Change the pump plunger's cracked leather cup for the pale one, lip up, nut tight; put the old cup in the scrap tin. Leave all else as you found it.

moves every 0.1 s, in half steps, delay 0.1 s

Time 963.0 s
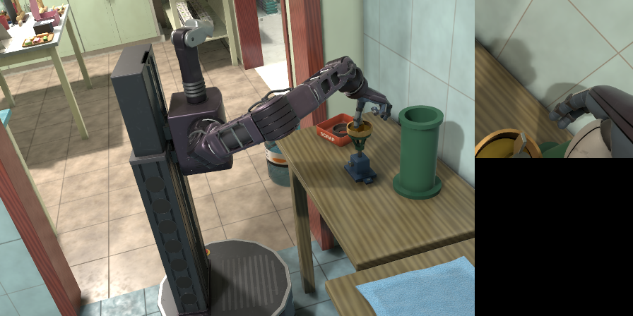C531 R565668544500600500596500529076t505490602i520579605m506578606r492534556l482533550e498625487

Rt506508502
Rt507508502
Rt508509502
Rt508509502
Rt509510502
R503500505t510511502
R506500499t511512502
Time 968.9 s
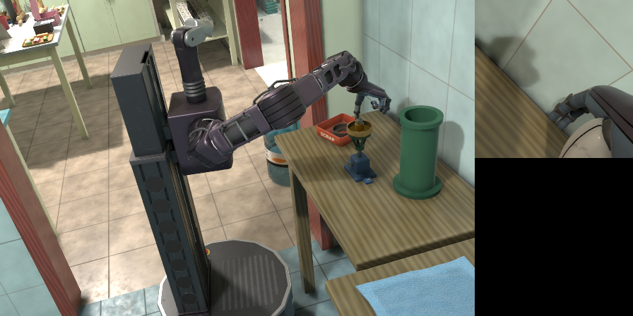C531 R567668554500600500595500530066t517500604i520579605m506578606r492534556l482533550e503623494

R509500495t497505500
R509502495t496503500
R509502495t495502500
R507500493t495501500
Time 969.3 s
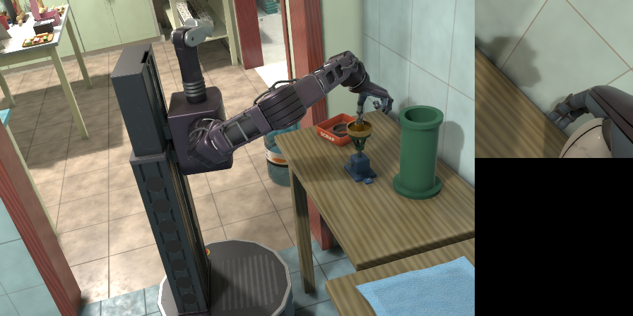C531 R569668553500600500596500529063t516503605i520579605m506578606r492534556l482533550e503623494

R507500493t494500500
R506500491
R504500491t495499500
R504498491t495499500
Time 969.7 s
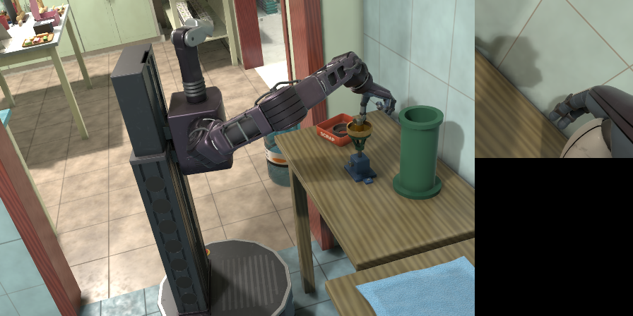C531 R571668552499600500596500529063t514503605i520579605m506578606r492534556l482533550e504624494

R502498490t495498500
R500500490
R500500490
R498500489t495499499
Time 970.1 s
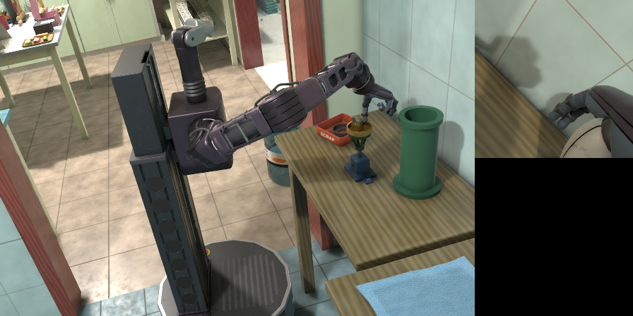C531 R571668550500600500596500529065t513501605i520579605m506578606r492534556l482533550e503625493

R496500489
R494498489t495498499
R494498489
R492498490t496497499
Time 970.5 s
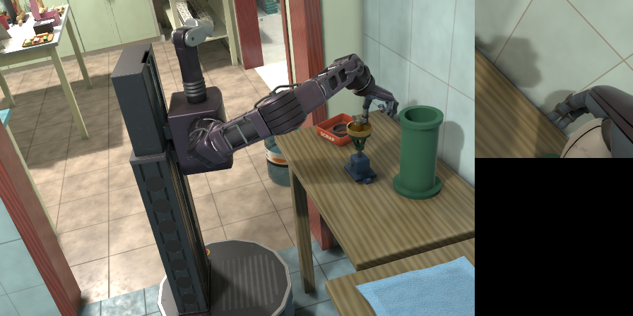C531 R571668548499600500596500529064t512502605i520579605m506578606r492534556l482533550e502625491

R489498492t497496499
R489498494
R489498494t498495499
R487498496
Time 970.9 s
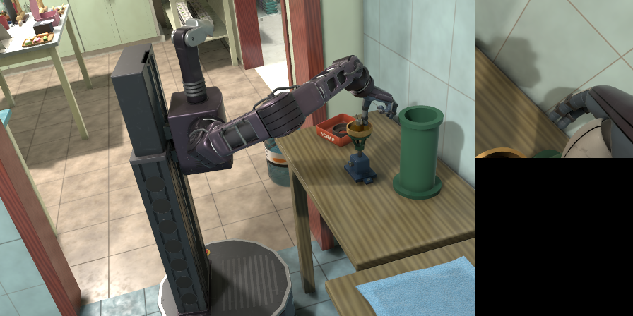C531 R570668546500600500596500529063t511502605i520579605m506578606r492534556l482533550e501625490

R486498498t499494499
R486500500t500494499
R486500500t501493499e491494496
R484500501
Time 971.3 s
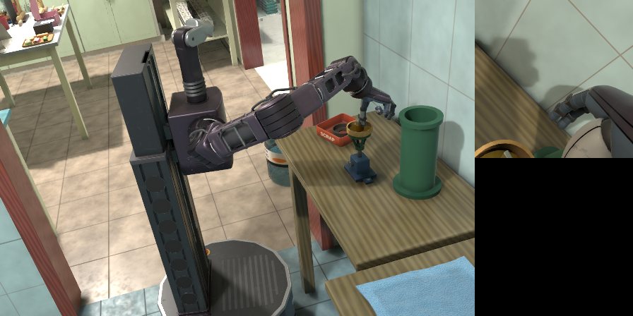C531 R568668545500600500596500529064t510502605i520579605m506578606r492534556l482533550e500626488

R483498503t502493499
R498498502
R500498500t503492499
Rt504493499
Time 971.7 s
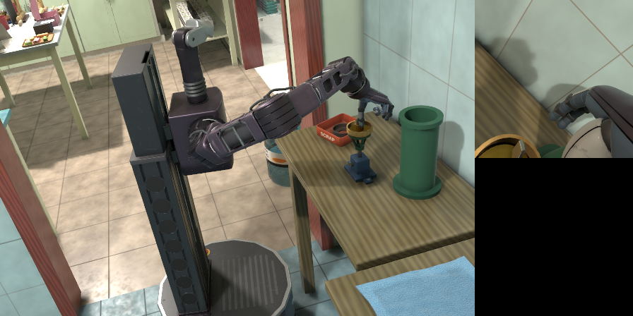C531 R567668545499600500596501529065t510501605i520579605m506578606r492534556l482533550e499625488

Rt503495499
Rt503496499
Rt503496499
R493498503t503496499
R487498504t503496499
R477496504498500498500t503496499
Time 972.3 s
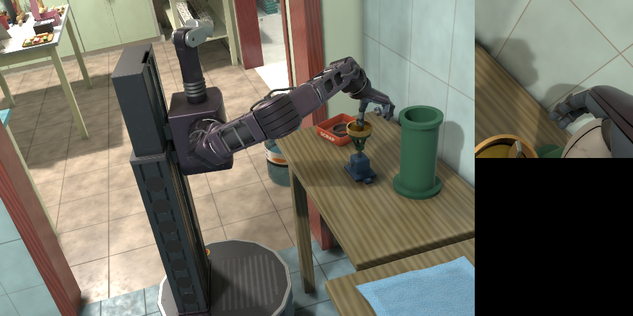C531 R567669545499600500596500530067t512499604i520579605m506578606r492534556l482533550e499625488

R472496507t504495499
R474498512
R477498516t504490499
R480498521t506487498
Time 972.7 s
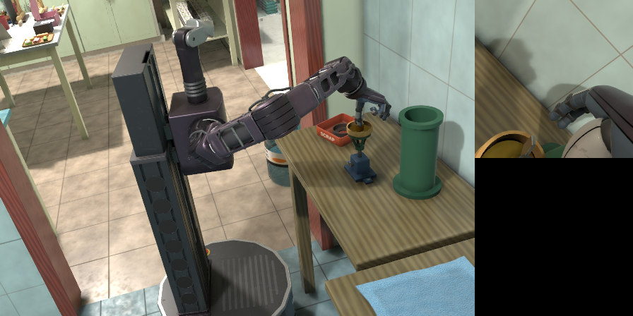C531 R565668545500600500595500530060t510506605i520579605m506578606r492534556l482533550e498624487

R482498523t508486498
R483498525t511485498
R486498524t515485498
hold
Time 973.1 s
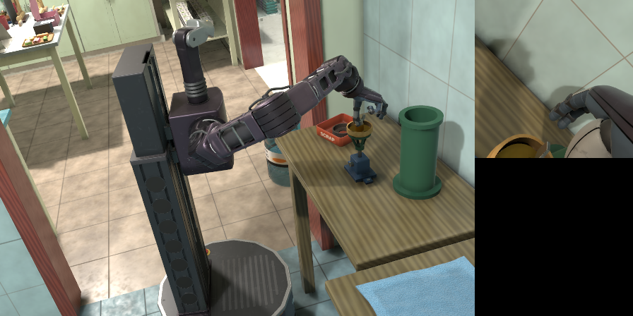C531 R563668548500600500595500530061t503505604i520579605m506578606r492534556l482533550e498623488

Rt519487498
Rt522487498
Rt522486498
Rt521486498
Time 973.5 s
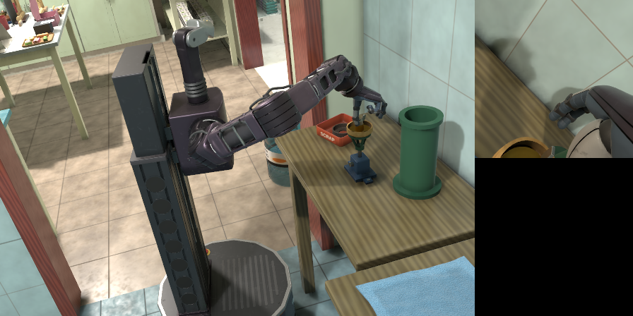C531 R563668549500600500595500531063t502503603i520579605m506578606r492534556l482533550e498623489

R485498518t520486497
R484498522
R485498526
R485498526t519487498
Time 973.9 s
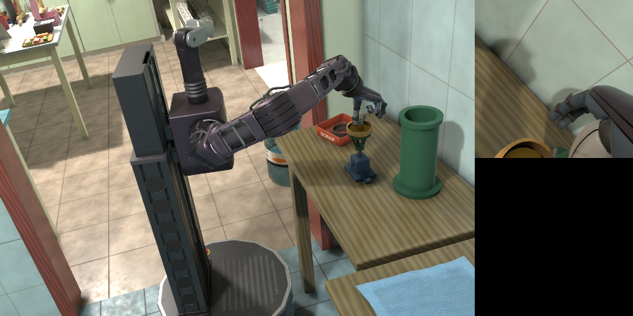C531 R563668549500600500595500531064t501501603i520579605m506578606r492534556l482533550e499623489

R485496526t519488498
R487496526t519489499
R488496524t520490499
hold
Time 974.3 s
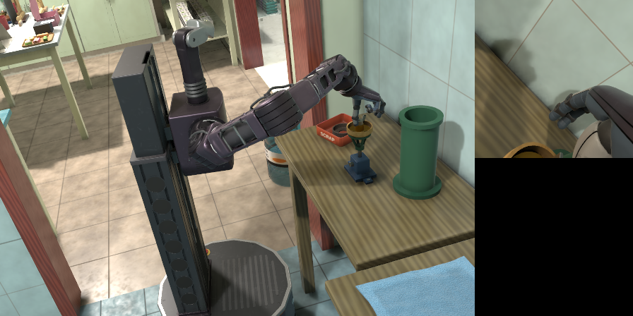C531 R563669551500600500595500532067t494499601i520579605m506578606r492534556l482533550e499623490

Rt519491500
Rt521491500
Rt517491500
R486496522t521491500
R483496527
R483494529t519492500
Rt518492500
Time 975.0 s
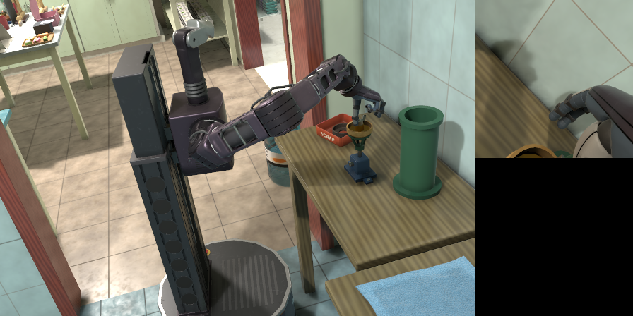C531 R563669551500600500595500532068t493497600i520579605m506578606r492534556l482533550e500623490

Rt521492501
R483494525t523492501
Rt521492501
R486494520t523492501
R489494506
R492496490t522493501
